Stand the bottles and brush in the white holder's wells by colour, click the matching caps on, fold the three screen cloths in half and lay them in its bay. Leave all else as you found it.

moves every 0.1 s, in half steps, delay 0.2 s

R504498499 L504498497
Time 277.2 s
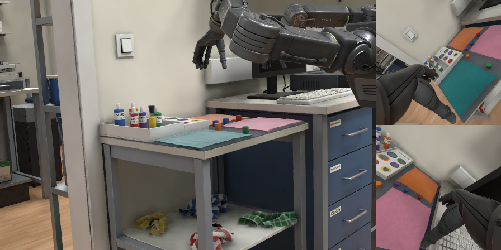C509 R580517704500600500442500581081t513490603i518589604m503590605r489590602l476588586e669479699 L521510615500600500558500419080t513510603i518411604m503410605r489410602l476412586e541492525

hold
Li501500500r500509501l500502501
Lm501500500r500536496l502520506
Li502500500m502500500r502554473l505545497
R502500500 Lr502546457l506553474
Lr502523461l504535460
Lr501504479
Ll500499486
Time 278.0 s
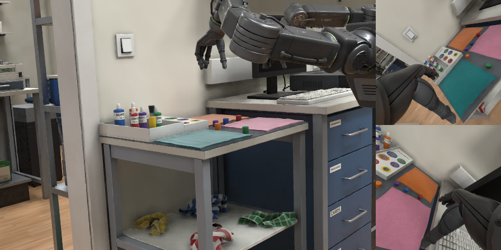C509 R580517704500600500442500581081t513490603i518589604m503590605r489590602l476588586e669479699 L521510615500600500558500419080t513510603i520411604m505410605r491466571l481464576e541492525

Lr500500496l500499496
Lr500500496l500500498 B503502502
B511509507
B521517513
B531526519
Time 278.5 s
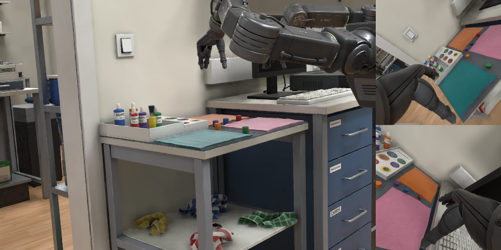C509 R580517704500600500441500581081t513490603i518589604m503590605r489590602l476588586e666479700 L521510615500600500559500419080t513511603i520411604m505410605r492467556l482467551e540492525

B540532524
B546538528
B549540530
B549541530
B547539529
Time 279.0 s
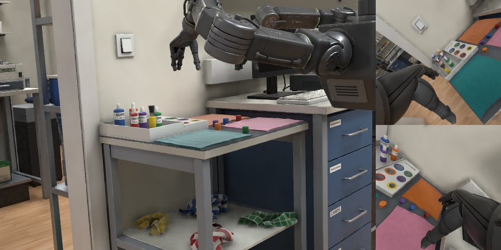C509 R545517703500600500435500576081t513490603i518589604m503590605r489590602l476588586e630479707 L494511610500600500565500424080t513511603i520411604m505410605r492467555l482467550e519492521

B542535526
B536529522
B527522517
B517514511
hold
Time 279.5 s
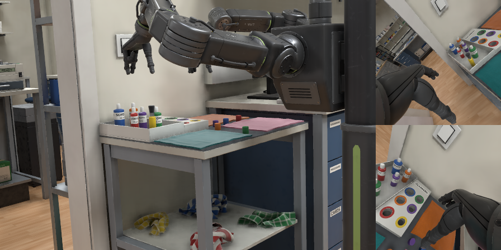C509 R506517698501600500428500569081t513490603i518589604m503590605r489590602l476588586e593479710 L464511600501600500572499431080t513511603i520411604m505410605r492467555l482467550e500492515

hold
hold
hold
hold
hold
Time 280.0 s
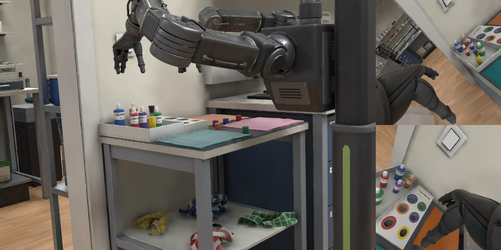C509 R503516698500600500427500568081t513490603i518589604m503590605r489590602l476588586e590479710 L462510599500600500573500432080t513511603i520411604m505410605r492467555l482467550e498492515

hold
hold
hold
L502500500
hold
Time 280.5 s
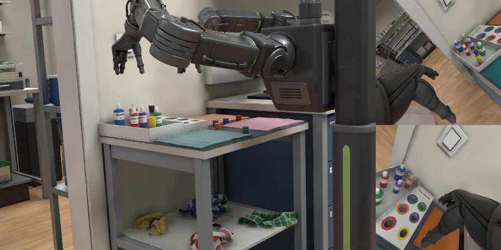C509 R502517698500600500427500568081t513490603i518589604m503590605r489590602l476588586e590479710 L461510599500600500573500432080t513511603i520411604m505410605r492467555l482467550e498492515

hold
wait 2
Rr500497501
Ri501500500m501500500r500480500l501490505
Ri502500500r501451484l504464503
Rm502500500r502448462l506446484
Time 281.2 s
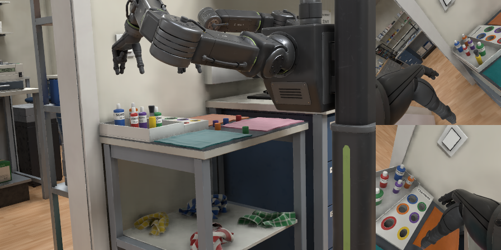C509 R502517698500600500427500568081t513490603i518589604m503590605r489588603l476588586e590479710 L461511599500600500573500432080t513511603i520411604m505410605r492467555l482467550e498492515

Rr502465456l505456462
Rr501489470
Rl501497479
Rr500500498l500501493
R504500501t500501500m500499500r500500498
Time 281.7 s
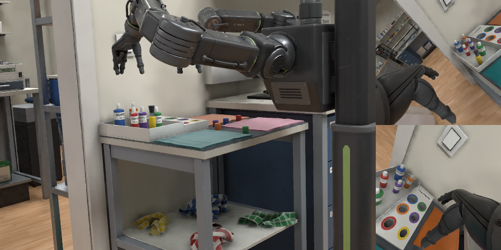C509 R502517698500600500427500568081t513490603i520589604m505590605r491533560l482532555e590479710 L461511599500600500573500432080t513511603i520411604m505410605r492467555l482467550e498492515

R509502502500496500500l500501497
R515504505500492500500i500497501r500500497e517492505
R527508511500486500500t500502501i500498501m500498500e532486510
R538512517500482502500t500505501i500495501m500496500e550482515
R549518523500474500500m500495500e565486520
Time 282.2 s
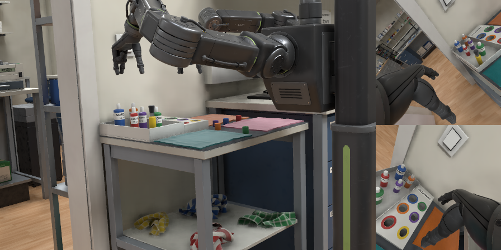C509 R503518698501600500425500566081t513491603i520588605m505589605r491533557l482533550e593478711 L461511599500600500573500432080t513511603i520411604m505410605r492467555l482467550e498492515

R558524528498468500500t500510502i500496501m500497501r500501499e576496524
R565528531498464500500t500501500i500501500m500499500e585510529
R567530530498462500500t500504500i500496500m500495500
R569534532500462500500i500497499m500496499
R567540530500462500500t500506500i500493500m500493500
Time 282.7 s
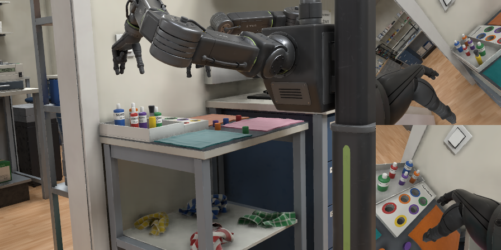C509 R513522703500600500413500550073t513498605i520584606m505584606r491534555l482533550e608478716 L461511599500600500573500432080t513511603i520411604m505410605r492467555l482467550e498492515

R564548529500462500500t500504500m500495500
R562556527500462500500t500504500i500495500m500495500
R555560522500466500500t500503500m500495500
R548560519498470500500t500504500i500494500m500495500
R539556513498476500500m500495500
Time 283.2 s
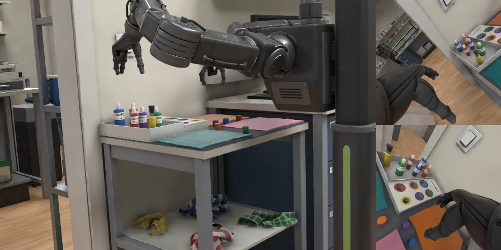C509 R526532709500600500403500525060t513503605i520575606m505576605r491534555l482533550e624487721 L461510599500600500573500432080t513511603i520411604m505410605r492467555l482467550e498493515

R532550510500480500500t500503500i500496500m500495500
R526542507500484500500t500503500i500496500m500495500
R520534507500488500500t500504500i500496500m500496500
R515526503500490500500
R511518502t500504500
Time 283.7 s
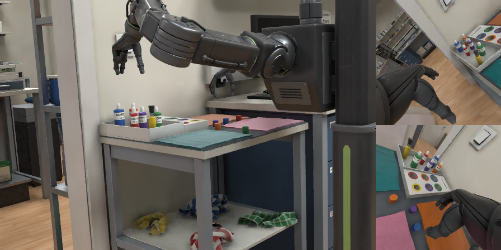C509 R533542712500600500400500509048t513508605i520569606m505568605r491534555l482533550e631493722 L461510599500600500573500432080t513511603i520411604m505410605r492467555l482467550e498492515

Rt500512499i500494499m500493499r500500499l500500499
Rt500499500i500499500m500499500r500499500l501500500
Rt500499500m500501500
Rr500500501l500500501
hold
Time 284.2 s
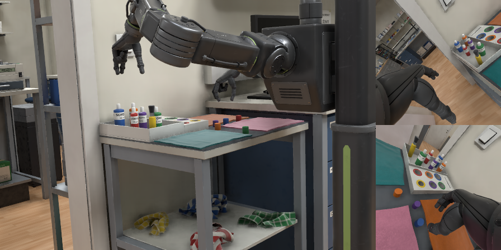C509 R535546713500600500400500505037t513515605i520564605m505564605r491534555l482533550e632495722 L461510599500600500573500432080t513511603i520411604m505410605r492467555l482467550e498492515

hold
hold
hold
R504498499
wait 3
R502498500
L500502500502500500500
L496510503505498495500
L490520512511498492500e487532507
L484532523516498487500e480548514
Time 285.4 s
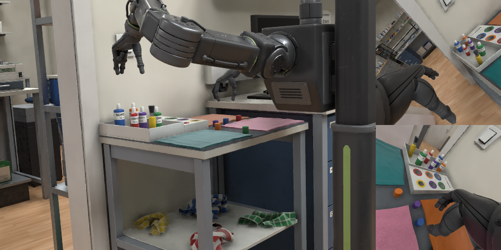C509 R535545713500600500400500505042t513512605i520566606m505567605r491534556l482533550e632495722 L461511599501600500573500432080t513511603i520411604m505410605r492467555l482467550e498493515

L481542540521500482500e472566526
Re498498498 L483552562522502478500e461572540
L488558588522506478500e450576560
L500556618521512480500e444568580
L515552644517518483500e439552599
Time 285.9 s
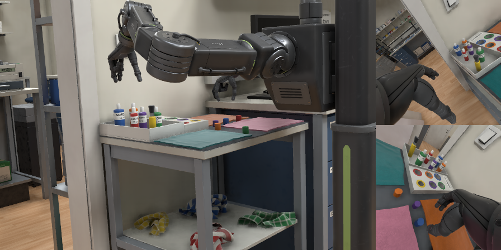C509 R535545713500600500400500505042t513512605i520566606m505567605r491534556l482533550e632494722 L457519607513598513573499432080t513511603i520411604m505410605r492467555l482467550e492505521

L530544661510524488500e437528618
L544534671504528497500e440508633
L554522671497528507500e447484638
L559512662493528516500e457458638
Re498502500 L555506642488526523500e469436630
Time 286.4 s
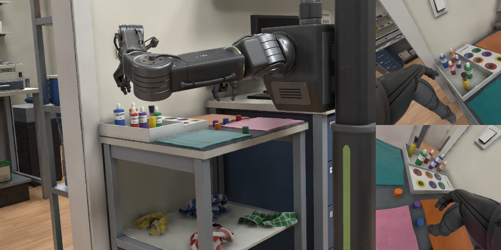C509 R535545713500600500400500505042t513512605i520566606m505567605r491534556l482533550e632494722 L461529638525595517562498422080t513511603i520411604m505410605r492467555l482467550e479512545

L547500619487522529500e483424615
L536496595486518531500e494420597
R502498498 L525494571487512531500e501430581
L515492550489508527500e506438562
L506492533492504522500e506456544
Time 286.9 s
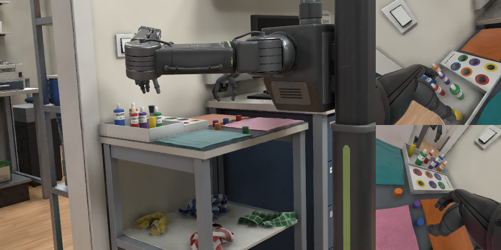C509 R535545713500600500400500505042t513512605i520566606m505567605r491534556l482533550e633495722 L471530664512599505548499412080t513511603i520411604m505410605r492467555l482467550e475498568

Le505472526
hold
hold
hold
hold
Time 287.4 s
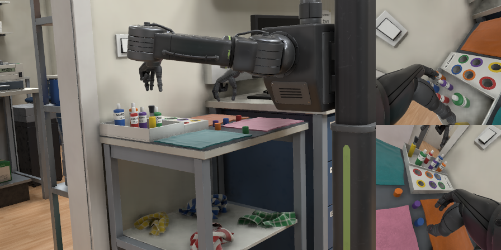C509 R535545713500600500400500505042t513512605i520566606m505567605r491534556l482533550e632495722 L471529670500600500546500411080t513511603i520411604m505410605r492467555l482467550e476492573

hold
hold
L504496497
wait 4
L502506498t500495501i500508501m500505500
L502514498t500490501i500513501m500511500
L502530498t500489501i500514501m500512500
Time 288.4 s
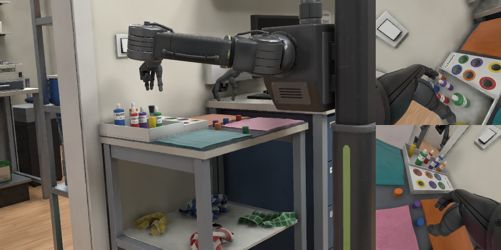C509 R535545713500600500400500505042t513512605i520566606m505567605r491534556l482533550e632495722 L472529670500600500546500411080t513511603i520411604m505411605r492467555l482467550e476491573

L502542498500502500500t500488500i500504500m500512500
L502552498t500495500i500504500m500505500
L502558498t500495500m500505500
L502560498t500494500i500504500
L502560498t500498500i500501500m500502500
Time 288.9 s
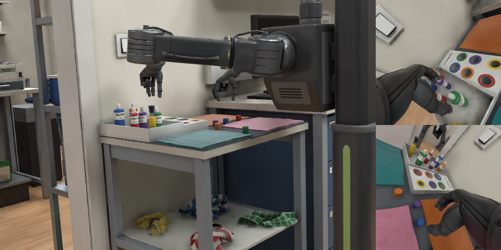C509 R535545713500600500400500505042t513512605i520566606m505567605r491534556l482533550e632495722 L472536670500600500545500411059t513496604i520425606m505425605r492467555l482467550e475495573

L500558498t500493500i500503500m500503500l500500499e499520504
L500556498t500501500i501500500m501500500
L502550498i501500500m500499500
L502542498i500499500m500499500l501500500
L502530498
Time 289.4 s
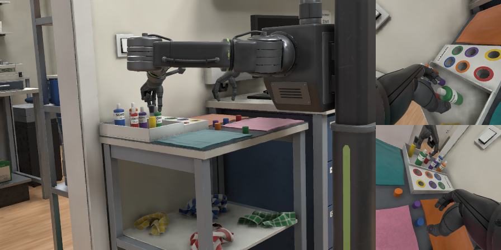C509 R535545713500600500400500505042t513512605i520566606m505567605r491534556l482533550e632495722 L472549669500600500545500411050t513491605i520428606m506428605r492467555l482467550e475500573

L502520498t500501500
L502510498
hold
hold
hold
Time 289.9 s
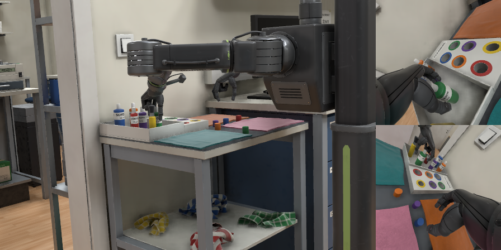C509 R535545713500600500400500505042t513512605i520566606m505567605r491534556l482533550e632495722 L472554669500600500545500411053t513494605i520428605m505427605r492467555l482467550e475502573

Lt500495500i500504500m500505500
hold
Li500504500m500505500
Lt500496500i500505500m500505500
Lt500496500i500505500m500505500
Lt500496500i500505500m500505500
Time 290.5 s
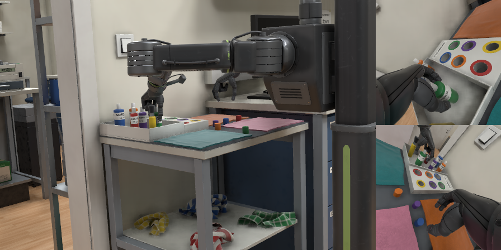C509 R535545713500600500400500505042t513512605i520566606m505567605r491534556l482533550e632495722 L472554669500600500545500411045t513489605i520432606m505432605r492467555l482467550e475502573

Lt500496500i500505500m500505500
Lt500496500i500505500m500505500
Lt500496500i500506500m500505500
Lt500496500i500506500m500505500
Lt500501500i500506500m500500499
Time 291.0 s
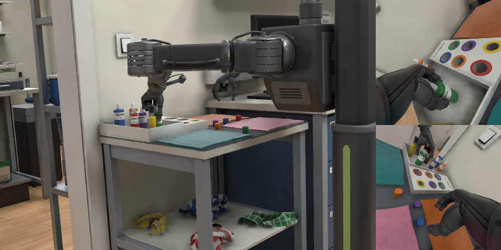C509 R535545713500600500400500505042t513512605i520566606m505567605r491534556l482533550e632495722 L472554669500600500545500411032t513484605i520439606m505440605r492467555l482467550e475502573

Lt500491499i499504499m500504499
Lt501481496i499507498m500508497r500500498l500500498
Lt502473492i499510496m499511496
Lr500500497
Lt502475492i498513496m499513495l501500498
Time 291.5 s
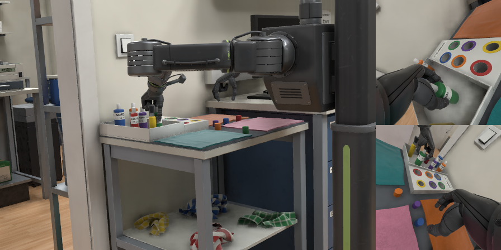C509 R535545713500600500400500505042t513512605i520566606m505567605r491534556l482533550e632495722 L472554669500600500545500411028t513483605i520442606m505442605r492467554l482467549e475502573

Lr500500498
Lr500500498l501500498
hold
Lr500500498l500500498
hold
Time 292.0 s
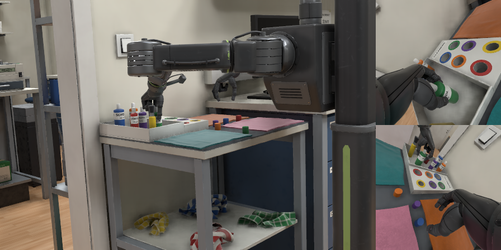C509 R535545713500600500400500505042t513512605i520566606m505567605r491534556l482533550e632495722 L472554669500600500545500411027t513482604i520442605m504442605r492467550l483467545e475502573

L502492498
L502484498r500499498l500499499
L502468498
L502454500
L502436500
L503426506
L506432523r500499499l500499499
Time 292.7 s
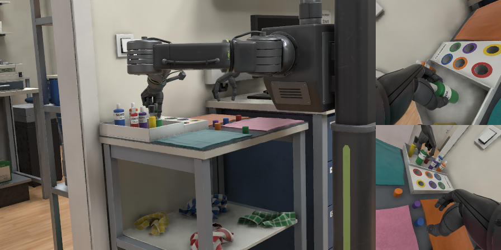C509 R535545713500600500400500505042t513512605i520566606m505567605r491534556l482533550e632495722 L472549669500600500545500411027t513482604i520442605m504442605r492466548l482466544e475500573

L512446544500498500500e508470551
L516466566500496502500
L521484578500494502500
L522494583r499499500
L522498585500494500500
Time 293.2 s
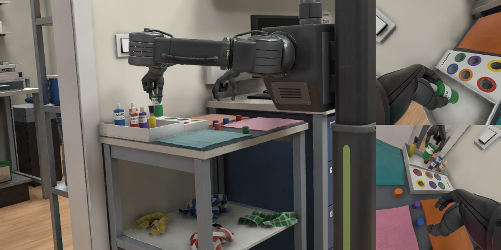C509 R535545713500600500400500505042t513512605i520566606m505567605r491534556l482533550e632494722 L473538677500600500546500411027t513482604i520442605m504442605r492465547l482465543e476495582

L522498585
L522498585502494502500
L522498583502494502500
L522500583e543502590
L521500579502496502500e546500585
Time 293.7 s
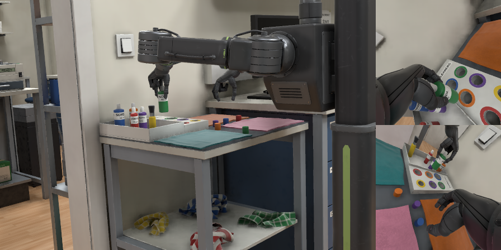C509 R535545713500600500400500505042t513512605i520566606m505567605r491534556l482533550e632494722 L477538695500600499550499413027t513482604i520442605m504442605r491465547l482465543e482495601

L518502576502496502500
L516510564502496502500
L514518550
L508526533
L505530517
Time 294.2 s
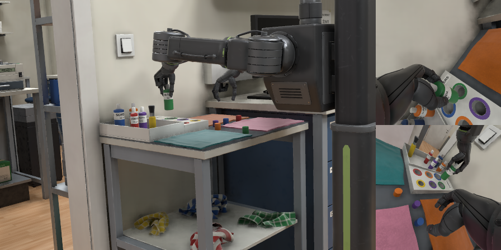C509 R535545713500600500400500505042t513512605i520566606m505567605r491534556l482533550e633495722 L481539711500600499552500415027t513482604i520442605m504442605r491465547l482465543e491496616

L501526506500498500500
L502520500
L500510498
hold
Lt501476492m501513495r500499499
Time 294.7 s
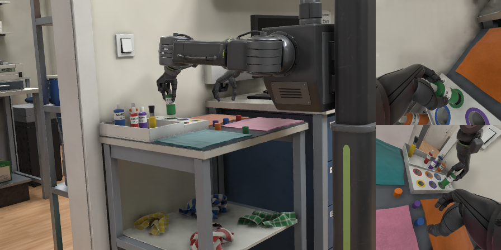C509 R535545713500600500400500505042t513512605i520566606m505567605r491534556l482533550e633495722 L482544715500600499553500415027t513482604i520442605m504442605r491465547l482465543e493499619

hold
hold
hold
hold
L499498496
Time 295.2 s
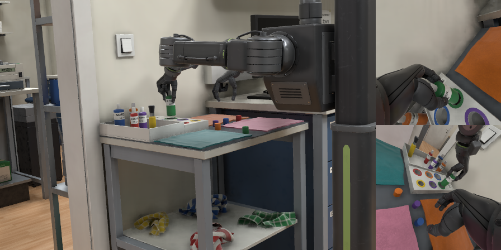C509 R535545713500600500400500505042t513512605i520566606m505567605r491534556l482533550e633495722 L482545715500600499553500415027t512482604i520442605m506442605r491464547l482465543e493499619

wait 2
L499500494
L499502494
L497506494
L497510496
L499512496
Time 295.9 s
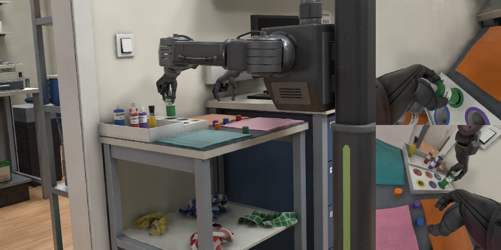C509 R535545713500600500400500505042t513512605i520566606m505567605r491534556l482533550e633495722 L482545714500600499553500415027t512482604i520442605m506442605r491464547l482465543e493499618

L500512498
L502512498
L500512498
L501512496t503475493
L499512496
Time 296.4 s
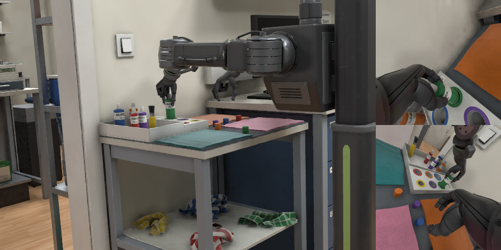C509 R535545713500600500400500505042t513512605i520566606m505567605r491534556l482533550e633495722 L481548714500600499553500415027t512482604i520442605m506442605r491464547l482465543e493501619

L501512496
L499512496
L501512496
L501512496
L502512498
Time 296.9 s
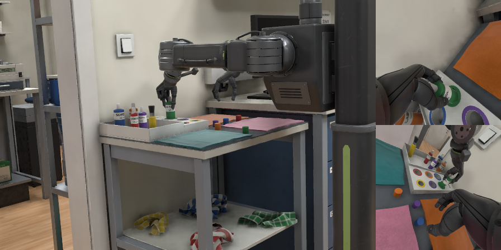C509 R535545713500600500400500505042t513512605i520566606m505567605r491534556l482533550e633495722 L481551714500600499553500415028t513482604i520442605m506442605r491464547l482465543e493502619

L500512498
L500512498
L499512496
L501512496
L501510496
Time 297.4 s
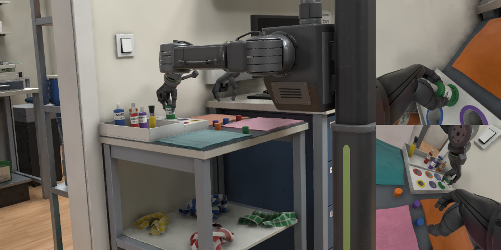C509 R535545713500600500400500505042t513512605i520566606m505567605r491534556l482533550e633495722 L481554714500600499553500415028t513482604i520442605m506442605r491464547l482465543e493504619

hold
L500498498
hold
hold
L501498496
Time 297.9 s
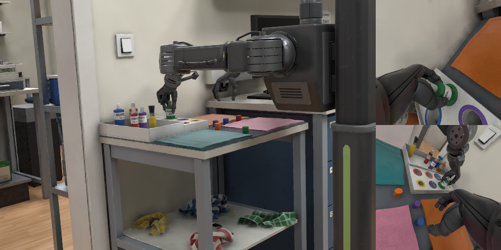C509 R535545713500600500400500505042t513512605i520566606m505567605r491534556l482533550e632495722 L481555714500600500553500415027t513482605i520442605m506442605r491464547l482465543e493504619

hold
hold
Lt503476493i499512497
Lt501488498i499506499m499506498
Lt500501500i499500500m500500501
Li499499500m500499500
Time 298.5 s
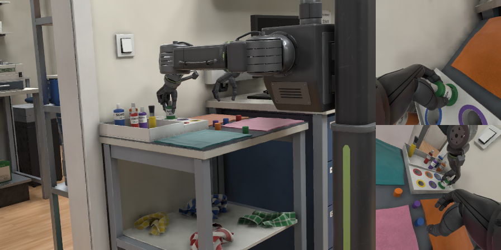C509 R535545713500600500400500505042t513512605i520566606m505567605r491534556l482533550e633495722 L481554714500600499553500415028t513482605i520442605m506442605r491464547l482465543e493504619

Lt500501500i500498500m501498500
L499500496t500501500i500498500m500498500
Lt500503500i500497500m500497500
Lt500508500i500491500m500491500r500500501l500501503
Lt500506500m500492500r500502505
Lr500501504l500502505
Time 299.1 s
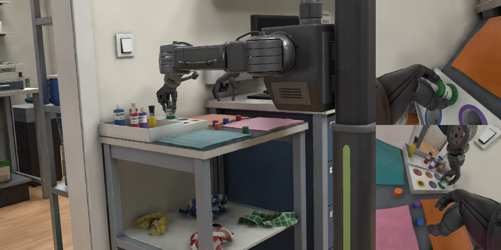C509 R535545713500600500400500505042t513512605i520566606m505567605r491534556l482533550e633495722 L481555714500600499553500415038t513487605i520437606m506437605r491464547l482465543e493504619

Lm499498500r500502506
Ll500500502
Lr500501504l501500501
Lt500499500r500500502l501500501
hold
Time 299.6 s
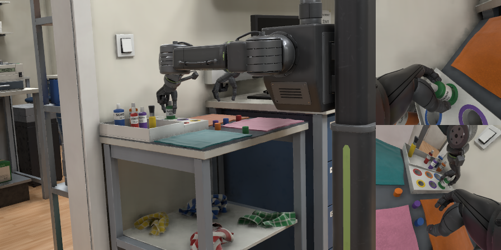C509 R535545713500600500400500505042t513512605i520566606m505567605r491534556l482533550e633495722 L481555714500600499553500415048t513492605i520431605m505431605r492466555l482467548e493504619

Ll500500501
Ll500500501
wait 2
L502492498
L502482498
L502466498
L501452496
L499436496
L499424496
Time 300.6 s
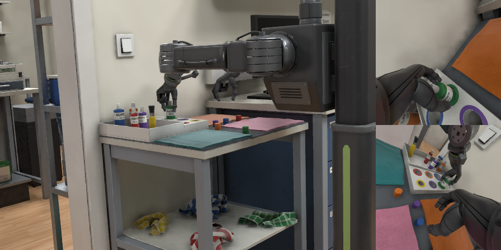C509 R535545713500600500400500505042t513512605i520566606m505567605r491534556l482533550e633495722 L481552714500600499553500415047t513491605i520431605m505431605r492466555l482467550e493502619

L492422491
L481426485
L462448472500498500500
L446470461e479488473
L434488453500496500500e475494462
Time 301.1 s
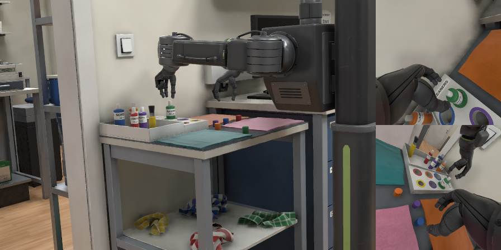C509 R535545713499600500400500505042t513512605i520566606m505567605r491534556l482533550e633495722 L479537713500600500553500415047t513491605i520431605m505431605r492466555l482467550e492496617

L428496452500496500500m500499500e475498464
L428498452502494500500
L428498452
L428500450500496500500
L428500450500496500500
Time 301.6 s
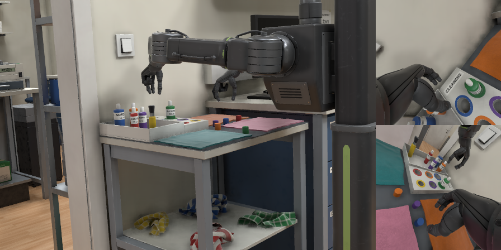C509 R535545713500600500400500505042t513512605i520566606m505567605r491534556l482533550e633494722 L466535705500600500556500417047t513491605i520431605m505430605r492466555l482467550e486496609

L428500450500496500500
L428498450500496502500t500501500i500499500
L428498452500496502500
L430498452500496502500
L430504452500496500500e491502485
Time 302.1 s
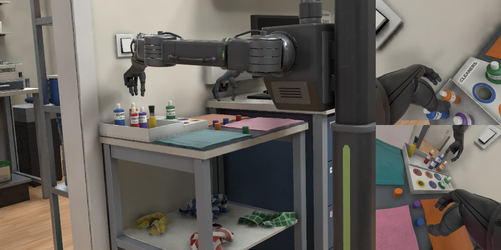C509 R535545713500600500400500505042t513512605i520566606m505567605r491534556l482533550e633494722 L451535695500600500558500418048t513491605i520431605m505430605r492466555l482467550e482497602

L435512455500496500500
L451532466500496500500
L472552479
L488562490
L497562494
